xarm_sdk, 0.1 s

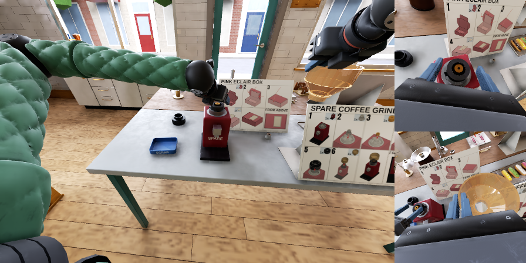R 627 -216 400, 80 3 -60, 3 -100 0, 7. L 684 51 250, 76 -23 -61, -30 -95 0, 80. Camera 146 18 479, 78 18 -60, 22 -98 0
right.set_servo_cartesian([627.3, -216.1, 399.8, -179.8, -53.0, 1.8])
right.set_gripper_position(51)
left.set_servo_cartesian([683.7, 51.5, 250.3, -179.6, -52.3, -17.5])
left.set_gripper_position(618)

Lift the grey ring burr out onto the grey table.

right.set_servo_cartesian([627.1, -216.1, 400.0, -179.9, -53.1, 2.0])
right.set_gripper_position(0)
left.set_servo_cartesian([689.5, 49.7, 232.7, -180.3, -52.5, -17.0])
left.set_gripper_position(556)
